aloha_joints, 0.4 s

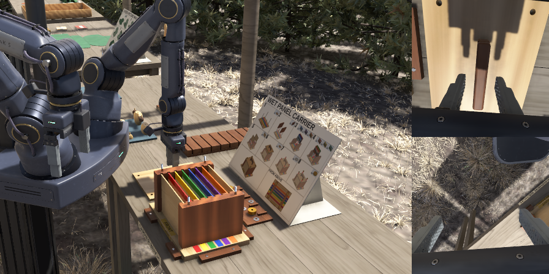R joints -15 -17 -28 115 -28 76 -7, 270 -372 1141, 0 0 -100, 0 100 0, 110. L joints -18 48 -28 135 -36 -1 74, 298 208 845, 0 0 -100, -65 76 0, 42. Torso joints 591. Base. Camera 800 -1221 1629, -24 88 -41, 96 27 2
[-0.308, 0.840, -0.487, 2.362, -0.620, -0.012, 1.298, 0.38, -0.258, -0.289, -0.491, 2.012, -0.492, 1.334, -0.116, 1.00, 0.591, 0.000, 0.000, 0.000]

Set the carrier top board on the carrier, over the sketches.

[-0.304, 0.942, -0.507, 2.339, -0.602, -0.098, 1.297, 0.38, -0.258, -0.289, -0.492, 2.012, -0.492, 1.334, -0.117, 1.00, 0.591, 0.000, 0.000, 0.000]
